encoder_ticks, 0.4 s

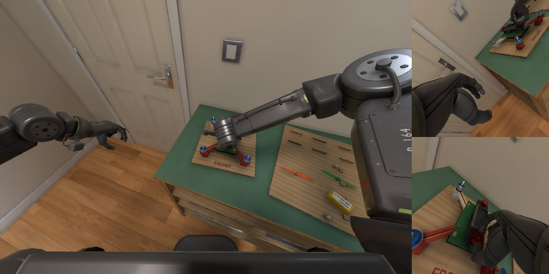R joints 108 22 -126 117 59 -77 130, 482 -90 95, 0 1 -100, 89 -46 -1, 11, tips 12 23 91, 18 55 92, 6 38 53, -8 35 47, -18 35 43. L joints 121 91 -122 126 85 -53 7, 428 318 172, 0 0 -100, -87 50 0, 32, tips 13 -17 104, 20 -62 105, 5 -62 105, -8 -34 55, -18 -32 50. Torso joints 756. Base. Head 0 50. Camera 129 3 562, 64 0 -77, 0 -100 0
3279,2298,610,3378,2725,1176,3528,11,12,23,91,18,55,92,6,38,53,-8,35,47,-18,35,43,3420,3087,666,3483,3011,1448,2123,32,13,-17,104,20,-62,105,5,-62,105,-8,-34,55,-18,-32,50,756,0,0,2048,2049,2616

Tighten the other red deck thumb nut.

3305,2407,562,3432,2571,1406,3224,17,12,18,90,19,60,92,6,37,54,-9,35,48,-18,36,43,3420,3088,666,3485,3011,1447,2125,32,13,-17,104,20,-61,105,5,-62,105,-8,-34,56,-18,-32,49,756,0,0,2048,2049,2616
